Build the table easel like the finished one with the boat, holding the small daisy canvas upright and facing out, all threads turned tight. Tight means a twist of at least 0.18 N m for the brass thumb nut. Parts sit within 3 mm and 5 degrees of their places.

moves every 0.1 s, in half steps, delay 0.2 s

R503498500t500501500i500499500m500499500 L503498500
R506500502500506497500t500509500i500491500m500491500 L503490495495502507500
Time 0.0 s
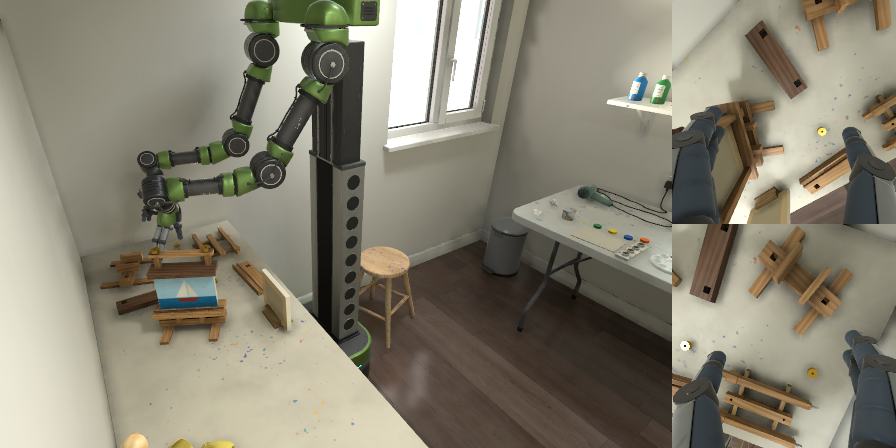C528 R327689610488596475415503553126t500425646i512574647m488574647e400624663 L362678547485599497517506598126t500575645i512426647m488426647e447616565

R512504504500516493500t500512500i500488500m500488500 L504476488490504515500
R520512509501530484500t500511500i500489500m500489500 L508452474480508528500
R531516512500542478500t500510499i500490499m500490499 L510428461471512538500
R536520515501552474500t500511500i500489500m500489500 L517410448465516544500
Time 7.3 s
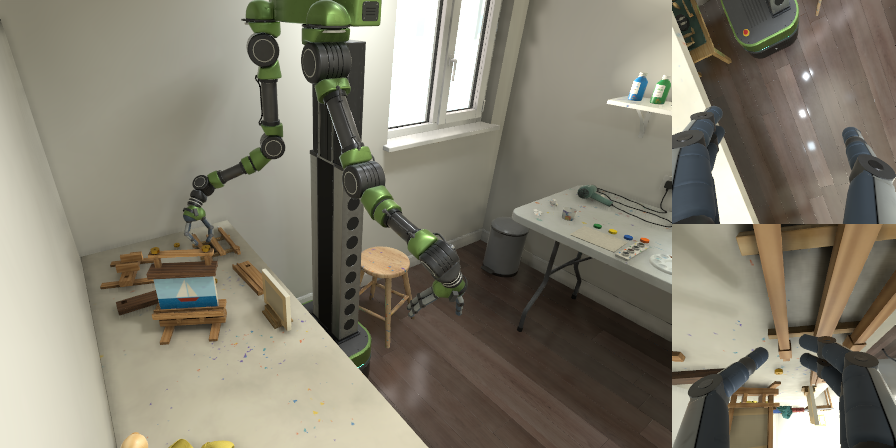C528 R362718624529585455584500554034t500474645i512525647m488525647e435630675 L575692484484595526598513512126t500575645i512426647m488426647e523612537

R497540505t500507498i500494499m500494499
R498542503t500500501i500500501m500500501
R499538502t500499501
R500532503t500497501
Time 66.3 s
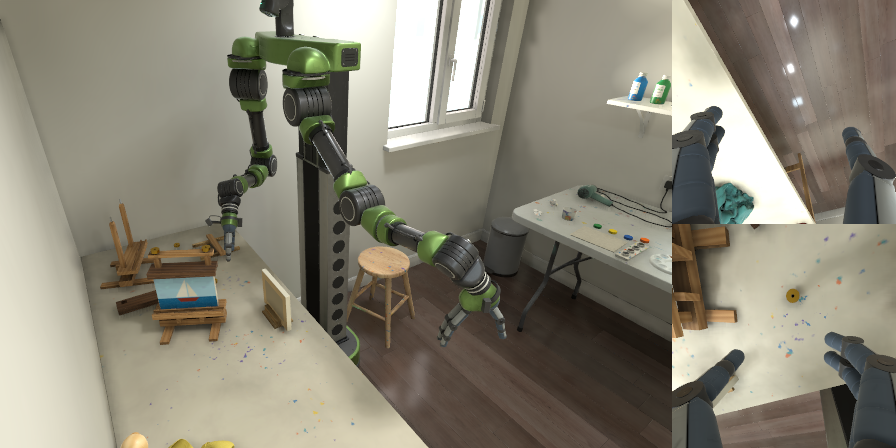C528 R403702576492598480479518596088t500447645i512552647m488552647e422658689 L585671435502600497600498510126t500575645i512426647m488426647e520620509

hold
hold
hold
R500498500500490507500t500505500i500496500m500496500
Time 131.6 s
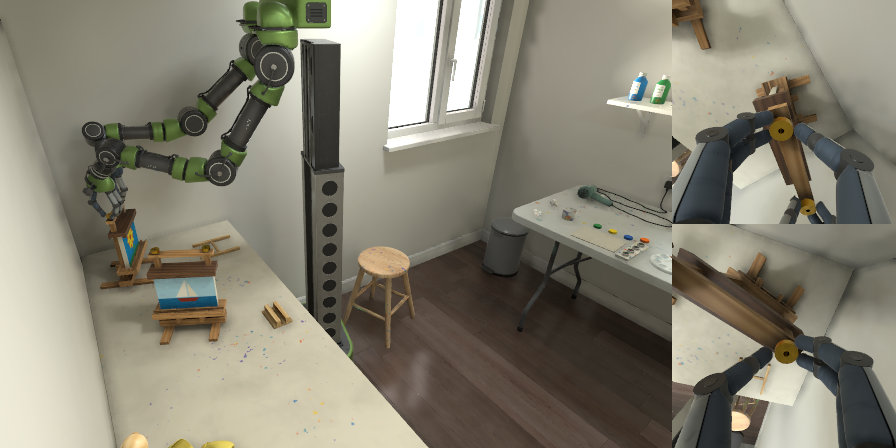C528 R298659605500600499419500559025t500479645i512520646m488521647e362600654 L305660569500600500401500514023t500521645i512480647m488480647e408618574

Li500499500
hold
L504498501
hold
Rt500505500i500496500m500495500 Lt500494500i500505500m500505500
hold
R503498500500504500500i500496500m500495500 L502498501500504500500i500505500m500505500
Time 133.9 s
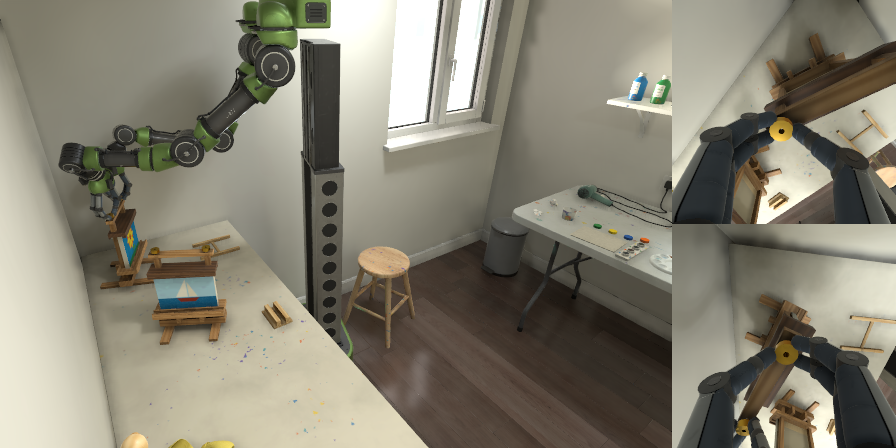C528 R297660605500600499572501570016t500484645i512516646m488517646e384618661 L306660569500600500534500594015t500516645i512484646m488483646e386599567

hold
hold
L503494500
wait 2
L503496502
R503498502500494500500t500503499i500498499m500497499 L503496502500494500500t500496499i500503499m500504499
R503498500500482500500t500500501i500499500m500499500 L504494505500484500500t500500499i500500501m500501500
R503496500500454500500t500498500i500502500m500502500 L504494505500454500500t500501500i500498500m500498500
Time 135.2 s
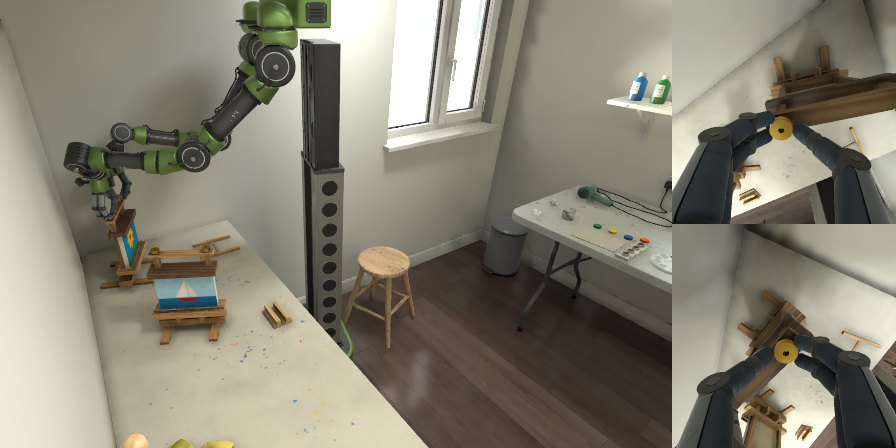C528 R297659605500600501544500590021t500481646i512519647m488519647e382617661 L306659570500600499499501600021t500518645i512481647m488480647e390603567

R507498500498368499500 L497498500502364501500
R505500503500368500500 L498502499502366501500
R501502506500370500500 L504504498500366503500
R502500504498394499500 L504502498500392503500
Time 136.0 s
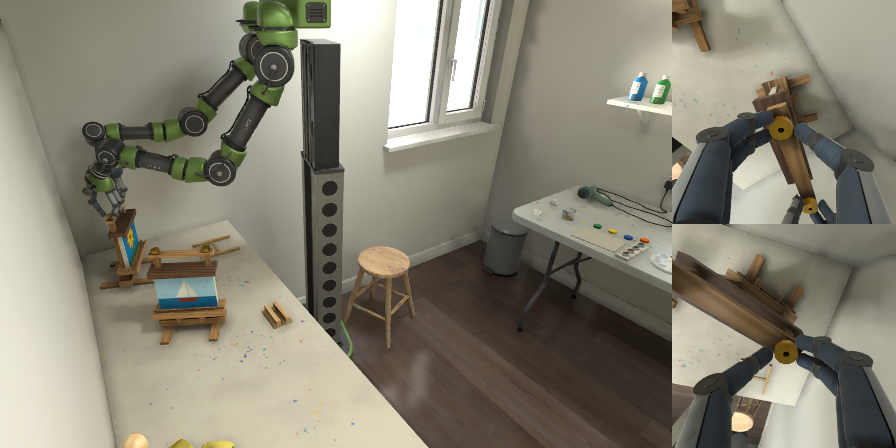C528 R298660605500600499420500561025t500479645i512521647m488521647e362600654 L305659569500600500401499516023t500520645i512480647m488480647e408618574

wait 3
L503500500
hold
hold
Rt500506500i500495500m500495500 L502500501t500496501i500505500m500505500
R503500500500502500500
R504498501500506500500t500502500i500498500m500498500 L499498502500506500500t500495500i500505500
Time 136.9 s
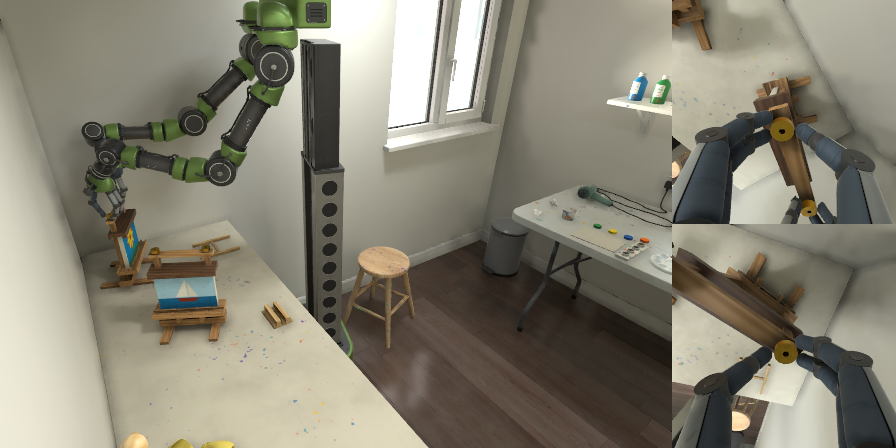C528 R298660605500600499419500559026t500478646i512521647m488521647e362600654 L305660569500600500401500514025t500522645i512479647m488480647e409618574

R506498499500518500500t500504498i500497499m500497499 L499496502500518500500t500497499i500502499m500503499
R504498498500556500500t500508497i500494498m500494498 L499496504500556500500t500494497i500505498m500506498
R502498497500596500500t500509496i500493497m500492497 L501498506500598500500t500492496i500507497m500508497
R501498498500624500500 L503496507500628500500i500507497
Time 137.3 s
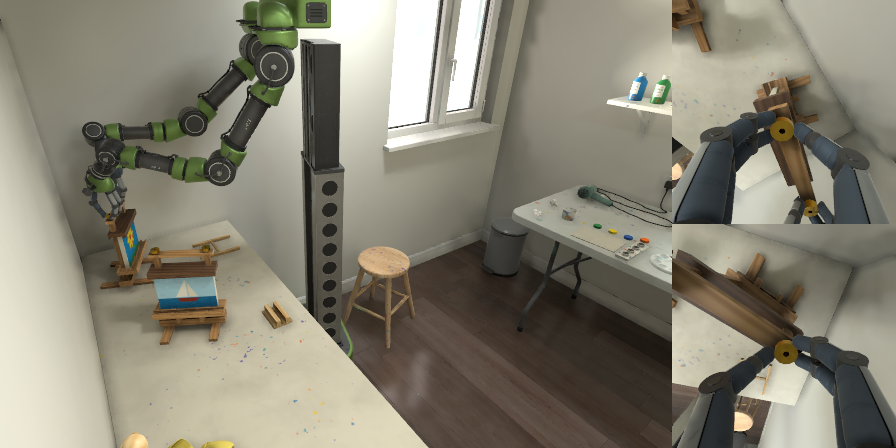C528 R298660605500600499420500560019t500482646i512518647m488518647e363600654 L305660569500600500401500516018t500518646i512482647m488483647e408618574

R500496497498634499500t500508497i500493498m500492497 L504496505502638501500t500492497i500508497
R498496499497638500500m500491497 L507496505502642501500m500507497
R498496499497638500500t500509497i500492497 L507496505502642501500
R499498502499638502500 L506496502502642501500
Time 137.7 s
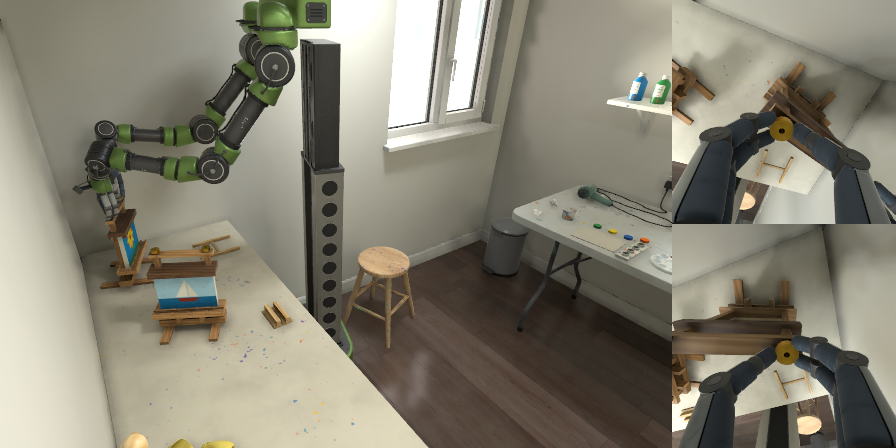C528 R297660605500600501476499597016t500484644i512517646m488517646e372610659 L305660569501600499434501575015t500516644i512483646m488484646e402613570

R500498503499630502500m500490497 L506496499502632501500
R502498504499590502500 L504496498503592500500
L504496501501546498500
hold
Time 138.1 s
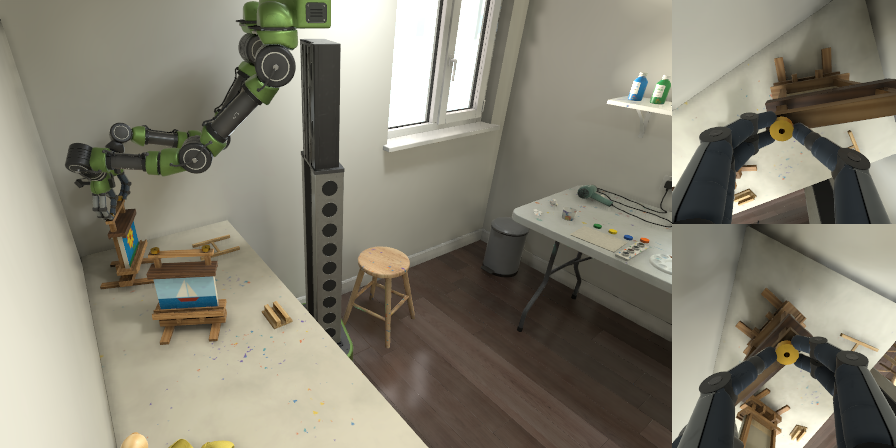C528 R297660605500600500557500582015t500484645i512516646m488517646e382617661 L306660569499600499514501599015t500516644i512483646m488484646e390603567

hold
hold
hold
L502496501
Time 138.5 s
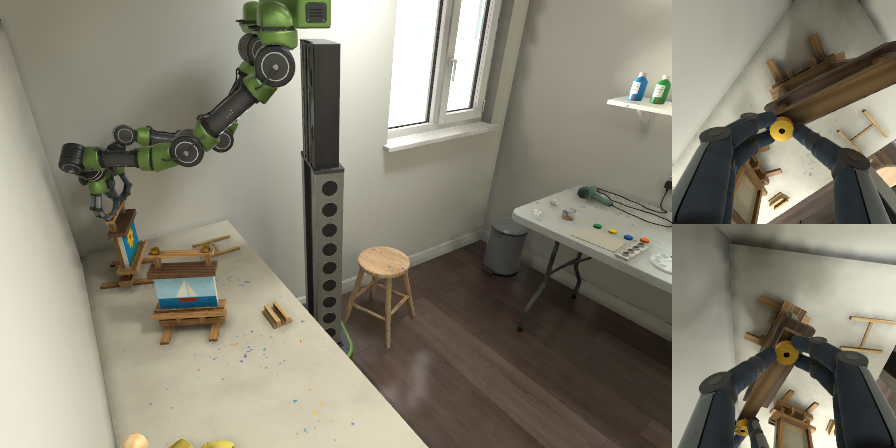C528 R297660605500600499571501570015t500484645i512516646m488517646e384618661 L306660569500600500534500594015t500516645i512483646m488484646e386599567

L502494501
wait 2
R503496500500490500500t500504499i500496499m500495499 L503494502499488502500t500496499i500504499m500504499
R501496498500472500500t500499500i500499500m500499500 L504494505499470502500t500499500i500501500m500501500
R502494497500434500500t500499500i500501500m500501500 L502492504500432500500t500501500i500498500m500499500
R504494498500398500500t500498500i500503500m500503500 L500492503500396500500t500503500i500497500m500497500
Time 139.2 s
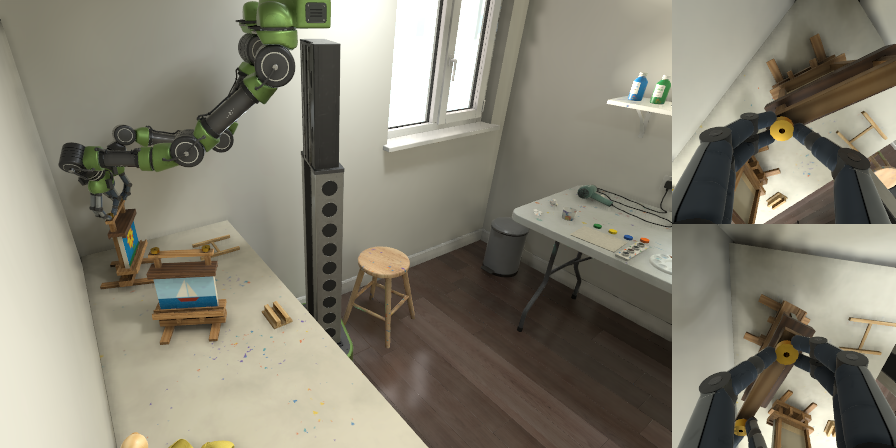C528 R297660605500600500569500573016t500484645i512517646m488517647e384618661 L306660569500600500530500595016t500517645i512483646m488484646e386599567

R506494499499376502500t500498500 L499494502502372501500
R506494499499366502500 L499496502502364501500
R507496500499366502500 L499498502502364501500m500500499
R506498502500368500500i500500499 L497498500502366501500m500501499
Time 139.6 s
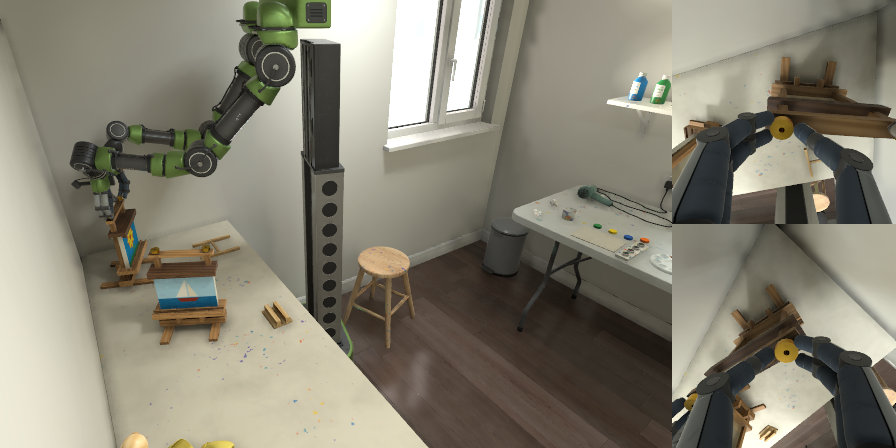C528 R297659605500600500515500599022t500481645i512520647m488520647e378615661 L305659570500600499468501595022t500520645i512480646m488480647e395607568

R504500505500370500500 L501502498500368503500
R502502504498376499500 L504502498500374503500t500499500
R503500502498414499500 L506502499500412503500
R504498501498456499500t500499500 L503500500
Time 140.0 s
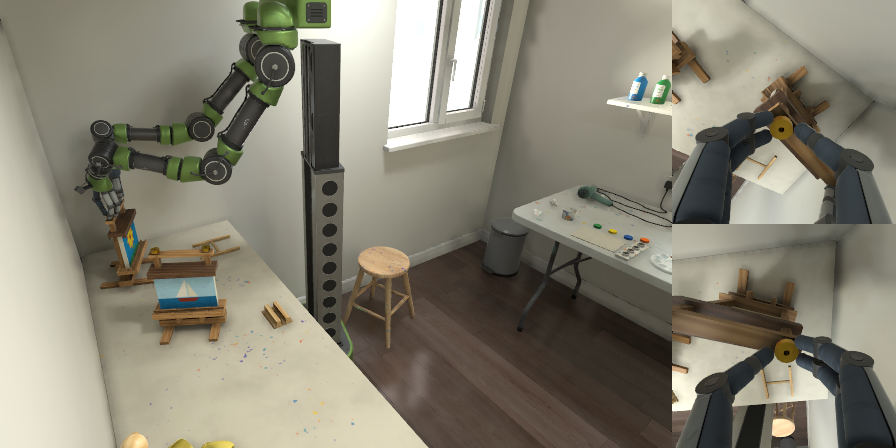C528 R298660605499600500439499579023t500480645i512520646m488520647e368606657 L305659569500600500409500541023t500520645i512480647m488480646e405616572

R503498502t500498500i500500501 Lt500501500m500499500
hold
hold
Lt500501500
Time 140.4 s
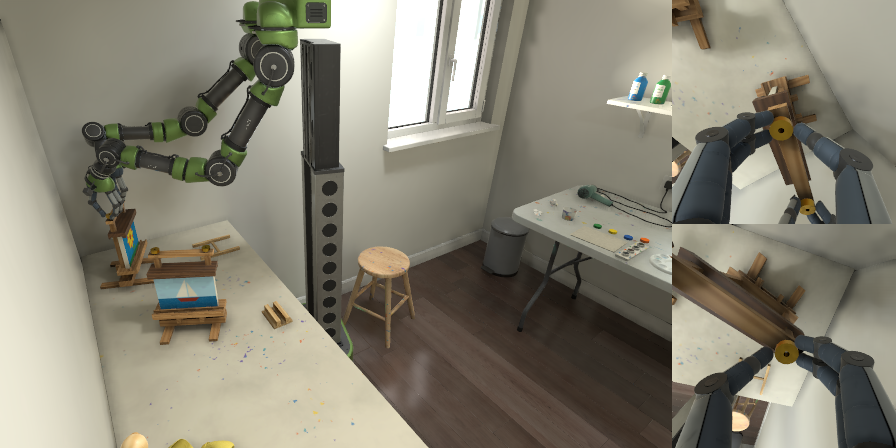C528 R298660605500600499419500558024t500479645i512520646m488520647e362600654 L305660569499600500401499513022t500520645i512480647m488480646e409618574

hold
Lt500501500i500499500
L503500500
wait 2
Rt500505500i500495500m500495500 Lt500496500i500505500m500504500
R502498501500502500500 L503500502
R504498501500506500500 L502498501500506500500i500505500
R506498499500518500500t500502499i500498499m500498499 L500498503500518500500t500499500i500501500m500499500
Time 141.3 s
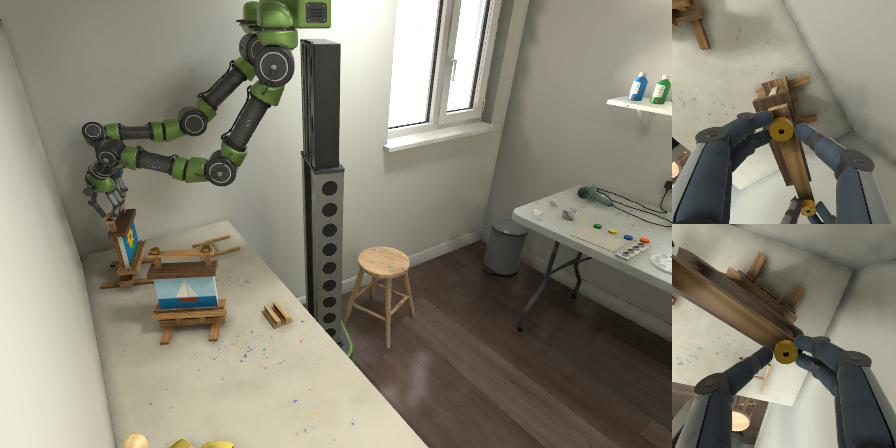C528 R298660605500600499419500558021t500481645i512518647m488518647e362600654 L305660569499600500401499514021t500520645i512481647m488481646e409618574

R504498498500556500500t500506497i500496498m500495498 L500498503498556499500t500496498i500503498m500502499
R502498497500596500500t500509496i500493497m500492497 L501498506498598499500t500492497i500507497m500506498
R501498498500624500500m500492497 L503496507500628500500t500494498i500506498m500504499
R500496497498636499500t500509497i500492498m500491497 L504496505502638501500m500504499
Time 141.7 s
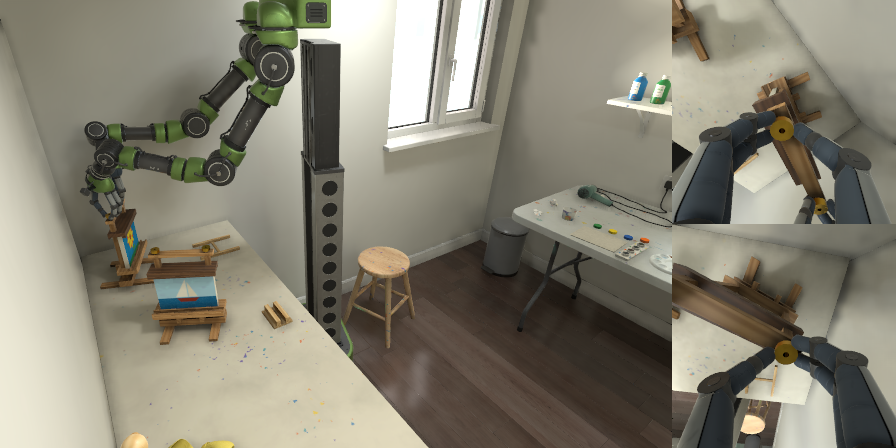C528 R298660605499600500432500574017t500483645i512516646m488517647e364602655 L305660569500600499406500533018t500517645i512483646m488482646e408617574

R498496499498638499500 L507496505502642501500
R498496499497638500500 L508496503502642501500i500506498
R499498502499638502500t500508497 L506496502502640501500
R500498503499630502500 L504498498500632500500t500495498i500507498m500505498
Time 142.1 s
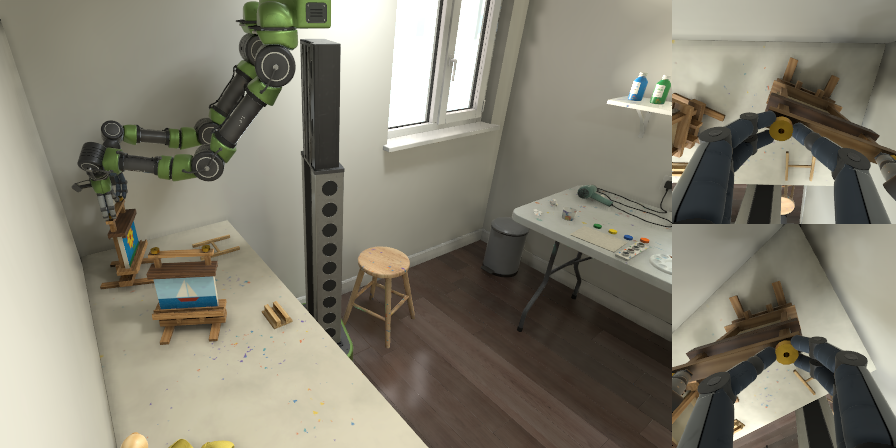C528 R297660605500600500498500600015t500484644i512516646m488517647e375612660 L306660570500600499452501588016t500516644i512483646m488483646e400611569

R502498504499590502500 L503496500501592498500t500494498m500506498
L504496501501546498500t500495498
R503498502499514502500 Li500505498m500504499
L504498501500502500500
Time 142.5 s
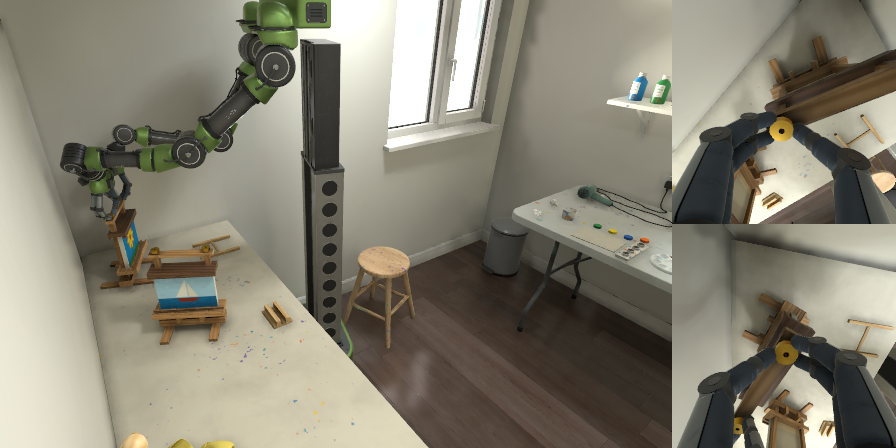C528 R297660605500600499570500572015t500484644i512516646m488517646e383618661 L306660569500600500531500595016t500516644i512483646m488483646e387600567

hold
hold
R501498498502488501500t500506498i500494498m500493498 L502496501500488500500t500497499i500504499m500503499
R501496498502470501500t500502499i500498499m500498499 L502496504500470500500t500499500i500501500m500501500
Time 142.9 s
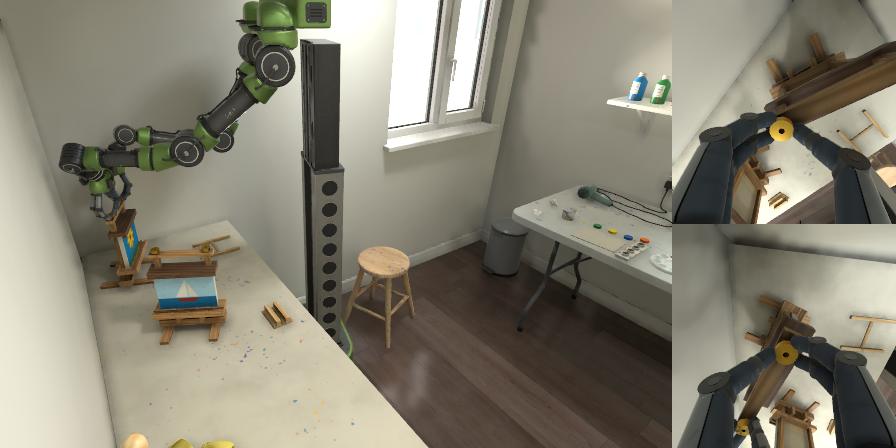C528 R297660605500600499572501569015t500484644i512516646m488516646e384618661 L306660569500600500534500594016t500517644i512483646m488483646e386599567

R502494497500434500500t500499500i500501500m500501500 L500494503499432502500t500501500i500499500m500499500
R504494498500398500500t500498500i500502500m500502500 L499492504499396502500t500502500i500498500m500498500
R506494499500374500500t500498500i500503500m500503500 L500494503500372500500
R507494500500366500500 L499494502502364501500
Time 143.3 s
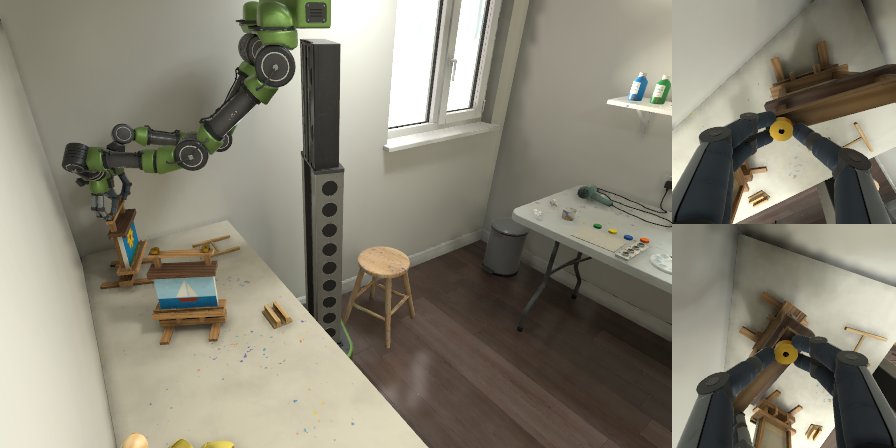C528 R297660605500600500552500585018t500482645i512517647m488517647e383618661 L306660570500600499508501600019t500518645i512483646m488481646e389602567

R506496502500366500500t500499500 L497498500502364501500
R506498502498368499500t500500499 L497500500500366503500
R503500502498368499500t500501500 L501502498500366503500
R502502504498376499500t500501500 L505504496500374503500
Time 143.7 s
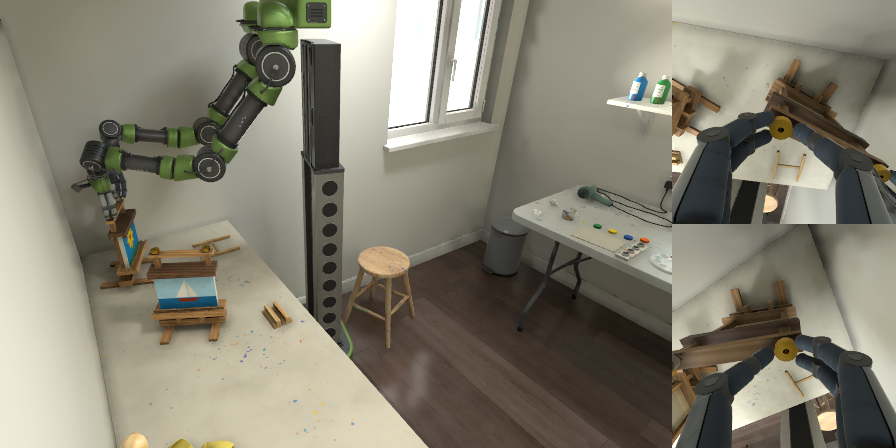C528 R298659605499600501474499597023t500480645i512520647m488520647e373611659 L305659569501600499432501574021t500519645i512481646m488480646e401612570

R502500504498414499500t500500501 L504502498500414503500
Rt500499501i500501500 L503500500500456503500
R503498502500488500500t500498501m500501500 Lt500501500i500499500
hold
